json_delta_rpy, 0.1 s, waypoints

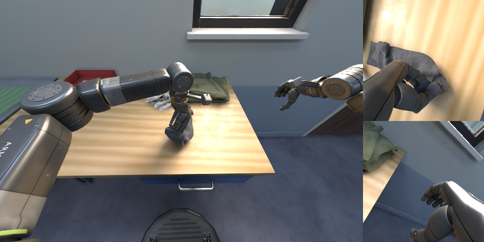R 562 -459 923, 17 -3 -98, 97 -17 18, 63, tips 15 8 124, 21 86 125, 4 86 125, -12 86 122, -28 88 110. L 452 4 861, -48 41 -78, -59 51 63, 0, tips 17 -43 122, 22 -59 126, 4 -57 126, -13 -51 122, -28 -53 109. Base. Head -2 39. Camera 157 -5 1265, 66 -3 -75, -4 -100 0

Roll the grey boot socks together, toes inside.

{"right": {"position": {"x": 0.0, "y": -0.4, "z": -0.2}, "rotation": {"roll": 0.0, "pitch": 0.6, "yaw": 0.6}, "grip": 0.66, "index": {"index_x": -0.1, "index_y": 0.4, "index_z": -0.1}, "middle": {"middle_x": 0.0, "middle_y": 0.2, "middle_z": 0.0}, "ring": {"ring_x": 0.0, "ring_y": 0.2, "ring_z": 0.0}, "little": {"little_x": 0.3, "little_y": -1.0, "little_z": -0.1}}, "left": {"position": {"x": 9.3, "y": -7.5, "z": -3.7}, "rotation": {"roll": 7.4, "pitch": 8.4, "yaw": 2.7}, "thumb": {"thumb_x": 1.2, "thumb_y": -22.9, "thumb_z": -11.6}, "index": {"index_x": -2.8, "index_y": 18.5, "index_z": -7.7}, "middle": {"middle_x": 0.1, "middle_y": 6.8, "middle_z": -4.3}, "ring": {"ring_x": 0.0, "ring_y": -0.4, "ring_z": -0.1}, "little": {"little_x": 0.0, "little_y": 0.1, "little_z": 0.0}}, "base": {"forward": 0.3, "left": 0.7, "turn_left": 0.0}, "head": {"pan": 0.1, "tilt": -0.1}}
